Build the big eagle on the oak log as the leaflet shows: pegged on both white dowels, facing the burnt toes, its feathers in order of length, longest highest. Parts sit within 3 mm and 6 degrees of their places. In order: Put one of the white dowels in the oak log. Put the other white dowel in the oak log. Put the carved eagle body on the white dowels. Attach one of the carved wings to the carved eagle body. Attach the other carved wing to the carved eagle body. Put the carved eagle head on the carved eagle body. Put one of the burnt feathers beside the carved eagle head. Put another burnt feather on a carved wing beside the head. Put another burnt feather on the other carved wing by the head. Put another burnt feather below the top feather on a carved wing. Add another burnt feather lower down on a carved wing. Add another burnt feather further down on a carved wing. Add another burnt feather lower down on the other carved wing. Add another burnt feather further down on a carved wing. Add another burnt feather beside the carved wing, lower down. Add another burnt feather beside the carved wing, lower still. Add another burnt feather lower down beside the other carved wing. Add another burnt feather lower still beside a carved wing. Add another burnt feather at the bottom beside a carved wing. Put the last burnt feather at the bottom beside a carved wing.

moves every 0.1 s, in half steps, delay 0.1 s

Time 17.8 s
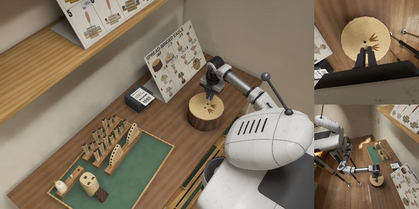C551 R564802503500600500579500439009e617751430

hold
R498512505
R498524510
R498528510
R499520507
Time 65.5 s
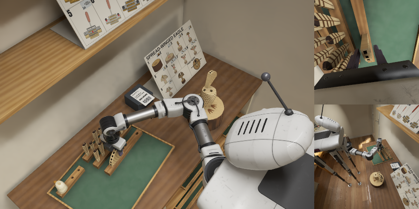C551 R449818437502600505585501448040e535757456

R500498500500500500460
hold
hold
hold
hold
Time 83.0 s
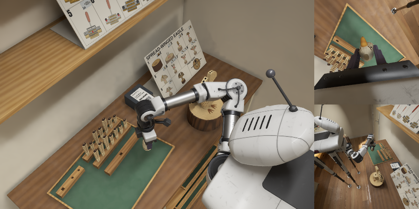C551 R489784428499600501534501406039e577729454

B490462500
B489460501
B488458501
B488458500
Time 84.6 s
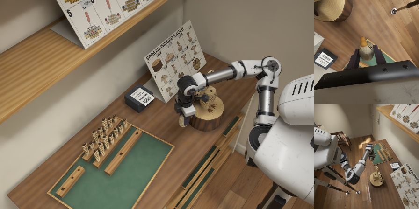C551 R527783456499600501534501406039e614729481

hold
R512490507500508500500
R526480518500516500500
R546468531500526500500
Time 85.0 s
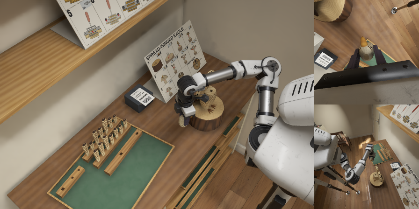C551 R529782458499600501529501404039e617728480

R561458540497534499500
R578446552497546499500
R590440563499554498500
R591442579499560498500e578514468
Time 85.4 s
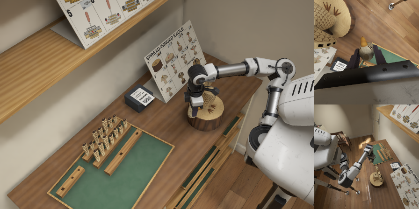C551 R545771469499600500498500400039e634726473

R584450593499560498500e561520475
R572466601499556498500
R561478600502552499500
R549490585504544498500
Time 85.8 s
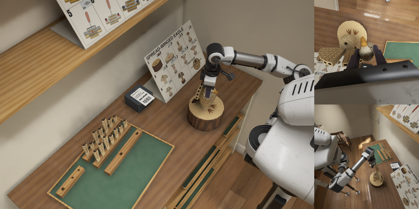C551 R560763488499600499458499409039e645728467

R537498569503534501500
R524514546502522499500
R512524525502512499500
R503526512
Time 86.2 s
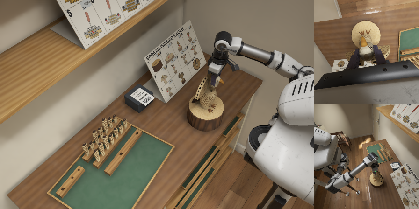C551 R566765499500600500443500418039e648729466

R500520504
R500510500
hold
hold
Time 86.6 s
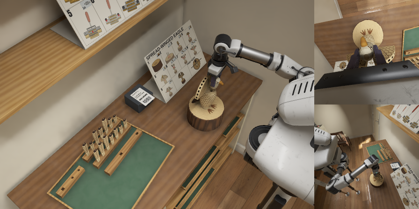C551 R566768499500600501443500418039e648730466

hold
R498504501
R496510502
R496512500
R494512501
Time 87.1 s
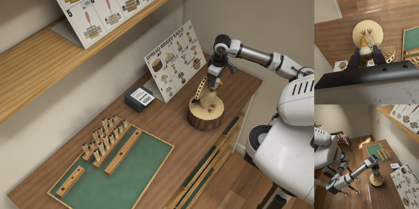C551 R566769500500600501443500418039e648730467

R494510501499502503500
R496510502
R496508502
R496508502
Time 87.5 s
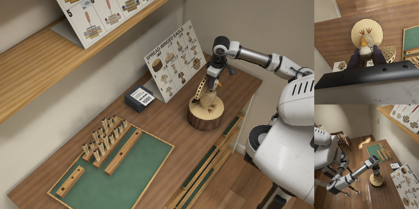C551 R565772500499600500442499419039e648732467

R496506502
R500506500
R500506500
R500506500
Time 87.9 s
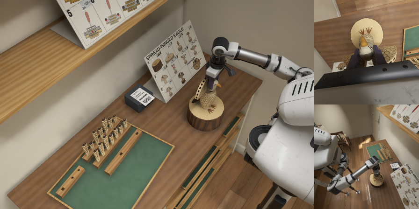C551 R564773500499600500442499419039e648732468

R500506500
R500506500
R500506500
R500508500
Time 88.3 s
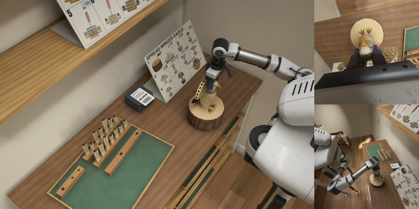C551 R564774500499600500442499419039e648733468

R500510500
R500510500
R500508500
R500508500
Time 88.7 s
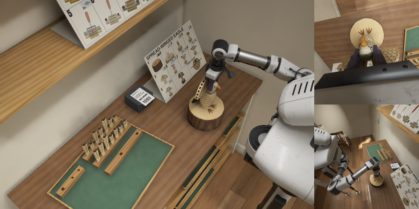C551 R564776500499600500442499419039e648734468

R500510500
R500510500
R500508500
R500506500
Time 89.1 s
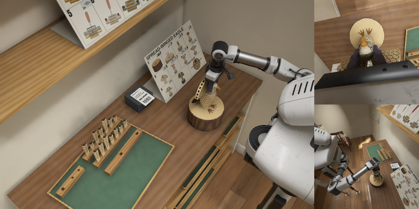C551 R564778500499600500442499419039e648734468

R498506501
R498506501
R498506501
R500500500
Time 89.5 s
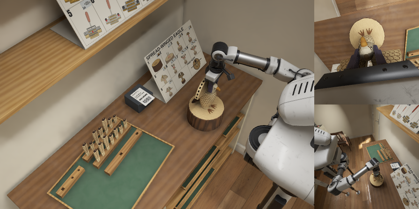C551 R564779500499600500442500419039e648735468

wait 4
R498500501
R498500501500500500528
hold
hold
hold
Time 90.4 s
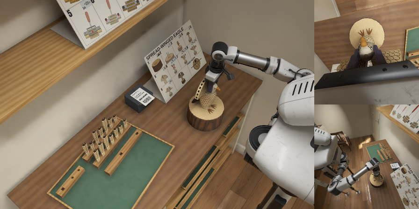C551 R564779500499600500442499419039e648735468

hold
hold
hold
R499492498
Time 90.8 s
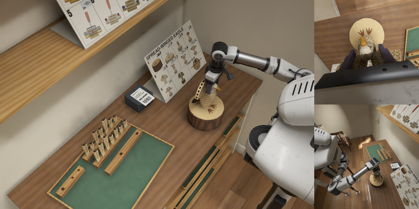C551 R564779500499600500442499419067e648735468

R499480498
R500460500
R501446497
R489436490499506498500
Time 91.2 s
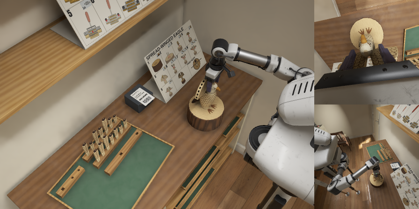C551 R564770500499600500441499419067e647731467

R470432479501514497500e466466507
R441434464501526497500e441476526
R412444451500536496500e417482540
R387460445502542495500e397468536
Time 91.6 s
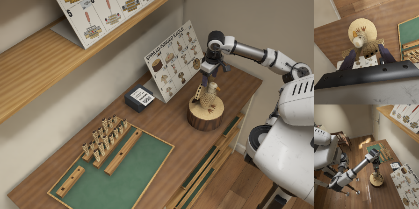C551 R553758493501600500429501430067e636726472

R372478446503544496500e387454523
R365494449502544499500e382458516
R365504454500542500500e372486525
R362512457500542500500e367502523
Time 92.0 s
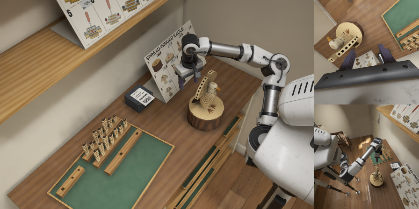C551 R522755481503600500409503459067e611718477

R361516460500540500500e361516520
R362514457502540499500e362512504
R361516455502540499500
R363524454503542501500
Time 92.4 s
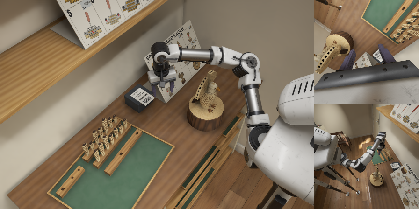C551 R497758473505600500402505483067e582720477

R365532454504542503500
R369544454502542504500
R372556455502542504500
R377568456502542504500
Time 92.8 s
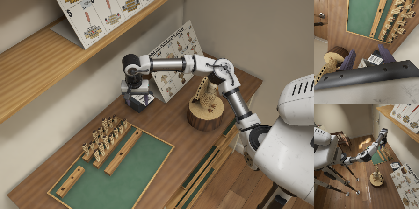C551 R466768462504600500402504517067e556722469

R379576456503540505500
R385578458503540505500
R392578459503538505500
R410572465502532504500
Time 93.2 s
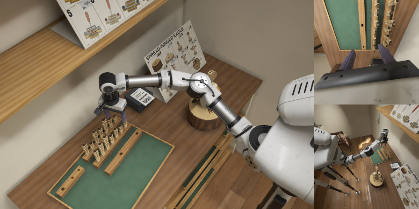C551 R444783453501600500410501543067e535732458

R430566474500524504500
R456558486500516504500
R473550495502510504500
R488536499
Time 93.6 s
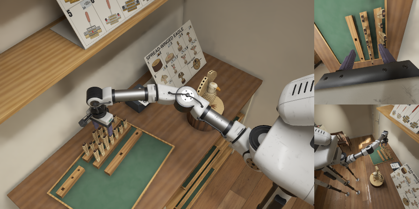C551 R435793449500600501415499552067e526740450

R496524500
R498514501
hold
hold
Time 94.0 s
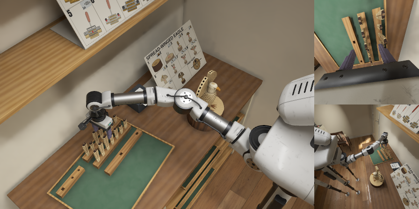C551 R435797449499600501415499553067e526741450

hold
R503518501500500500462
R504540503
R504564505
R504574505
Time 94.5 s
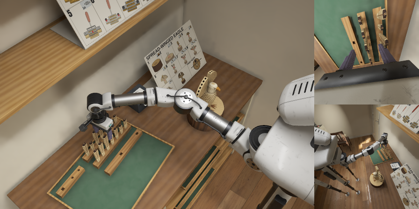C551 R435804450499600501415499553067e526744452

R504572503
R500558500
R500540500
R500526500
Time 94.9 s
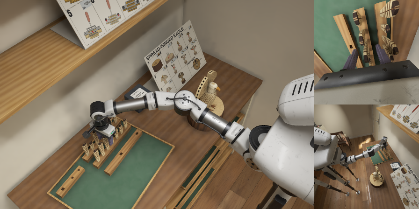C551 R436816450499600501415499552038e526750454

R500512500
R500504500
hold
hold
R500500500500502500472
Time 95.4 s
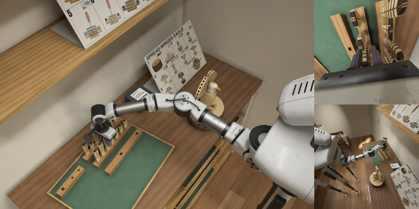C551 R436818450499600501415499552029e526751454

hold
R500500500500500500500
hold
hold
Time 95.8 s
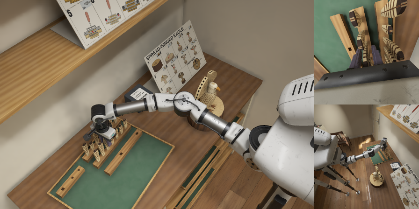C551 R436818450499600501415499553017e526751454

hold
hold
hold
R500494500
R500482500
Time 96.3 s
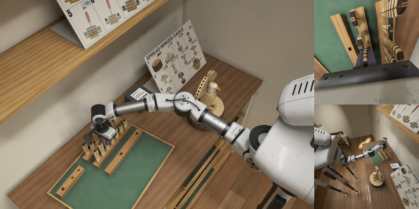C551 R436818450499600501415499553006e526750454

R500464500
R503446501
R515424499499500498500
R535404499496500497500
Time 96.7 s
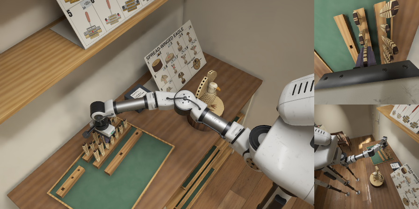C551 R437807450500600501415499553006e528745455

R558388501496500497500
R580384506496500497500
R596386516496502495500
R602392529
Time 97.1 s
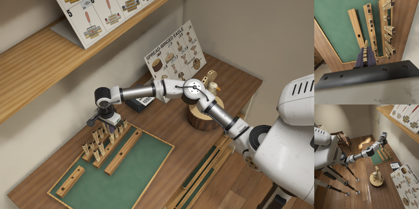C551 R449787451500600499415501553006e541730463

R604400541e590456546
R607410553e597476549
R612422564500502500500e602480547
R615432569498502501500
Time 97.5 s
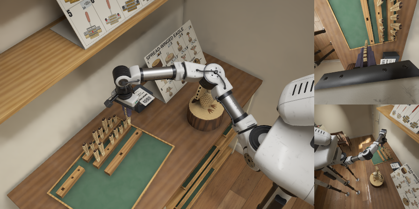C551 R471767460501600498416502554006e562723472

R620444571497502504500
R625454571495500504500
R626462573495500504500
R626466575493502503500
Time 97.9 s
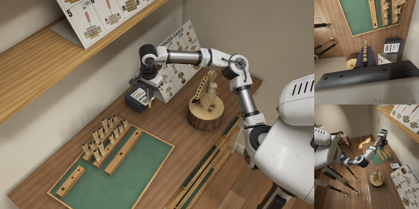C551 R496755474498600496416500555006e588719478

R625468576493502503500
R624466578493502503500
R624464578493500503500e595518499
R623462581491500504500e587512492
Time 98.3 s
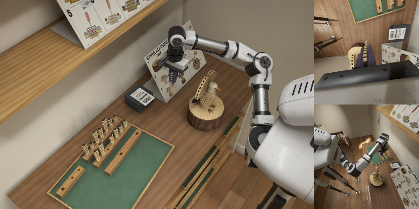C551 R521748490494599491417500556006e610721479

R620464580494502505500e576502484
R617464579494502505500e565500482
R606470569495502503500
R590478559495500503500
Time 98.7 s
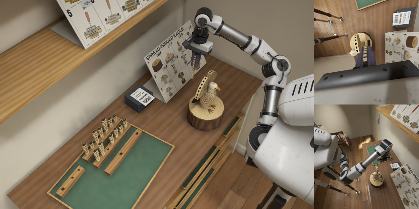C551 R548739508490599486418500557006e624722475

R568492545496500502500
R548508530496500502500
R527518516
R510520506
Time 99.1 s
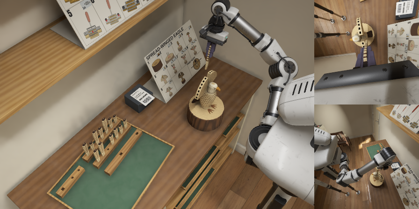C551 R559740515489598484418500557006e629724475

R500514500
hold
R499502498
hold
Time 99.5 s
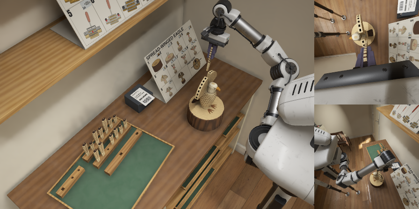C551 R559742515489598484418500557006e630725475

hold
R502500499
R505500497500502500500
R512500497
R512500497
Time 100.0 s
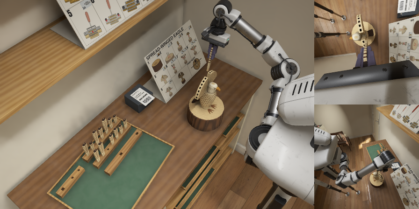C551 R560742515489598484419500558006e631725474

R511502495
R510502493
R509502496
R505502497
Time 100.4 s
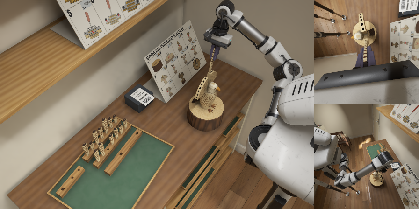C551 R563742513489598484419500558006e633726473

R502504499
R500504500
R500506500
R499506498
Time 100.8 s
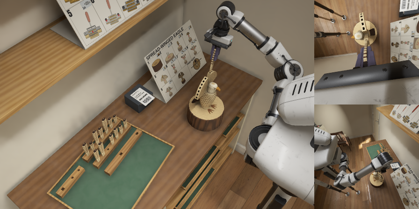C551 R563743513489598484419500558006e634726473

R499506498
R499506498
R500508500
R500508500
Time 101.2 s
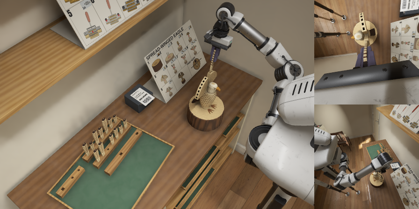C551 R563745513489598484418500558006e634727474

R497508499
R497508499
R499510498
R499510498
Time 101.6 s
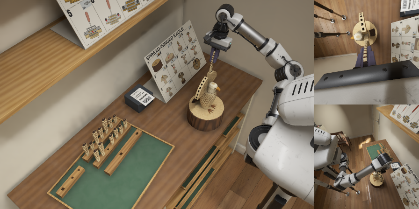C551 R562747513489598484419500558006e635728474

R499508498
R500506500
R500506500
R500506500
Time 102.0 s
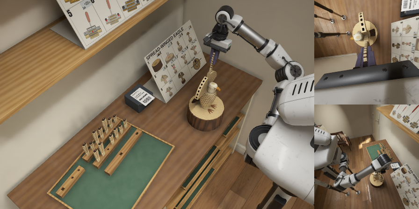C551 R562748512489598484418500558006e635728474

R500500500
hold
hold
hold
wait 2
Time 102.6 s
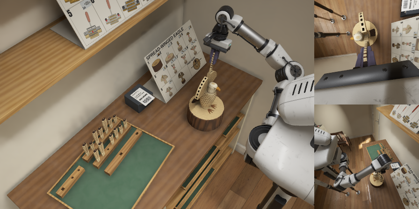C551 R562748513489598484419500558006e635728474

R500500500500500500522
hold
hold
hold
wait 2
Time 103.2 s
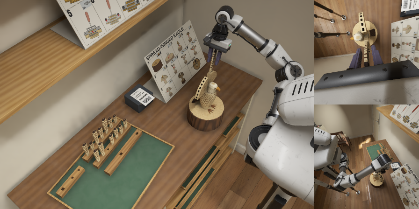C551 R562748513489598484419500558028e635728474

R501496502
R501486502
R500476500
R493470490
R480474476501500497500
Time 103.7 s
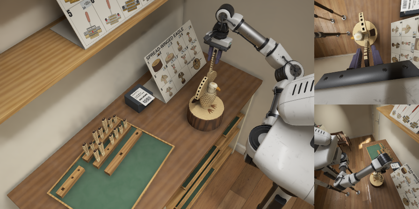C551 R562744513489598484419500558028e634726473

R460488457503500496500
R437504437503500496500
R415518423505498496500
R397524418505498496500
